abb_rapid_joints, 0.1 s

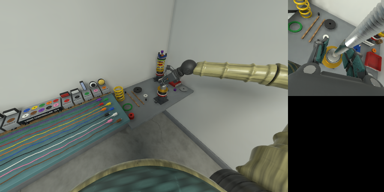R joints 129 69 51 121 88 41 18, 735 -289 917, 56 37 -74, 57 -82 1, 52. Torso joints 487. Base. Camera 133 -17 1342, 73 -14 -67, -19 -98 0
MoveAbsJ [129.1,68.5,50.8,120.5,87.6,40.8,18.5], vmax, fine, tool0;
g_MoveTo 52.3;
Set_torso [486.9];
Set_base [0.0,0.0,0.0];

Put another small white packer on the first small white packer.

MoveAbsJ [131.1,71.7,50.7,122.4,88.5,43.0,16.8], vmax, fine, tool0;
Set_base [0.2,0.0,0.0];
